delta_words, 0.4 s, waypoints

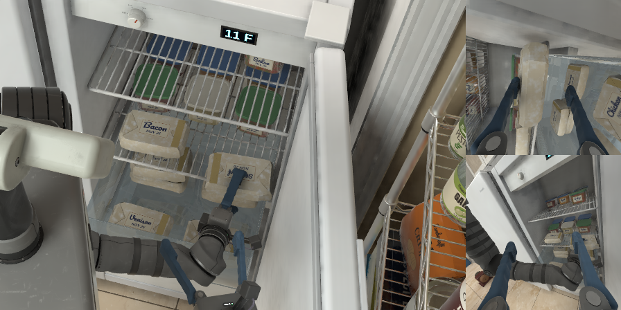R 40 1074 577, -29 9 95, 94 19 27, 124. L 125 1362 875, 30 28 91, -9 96 -26, 102. Camera 1596, 7 81 59, 100 -9 0

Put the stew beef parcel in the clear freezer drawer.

R right 0 L right 1 up 19 tipaway 2 cw 1 tipright 1 close 22
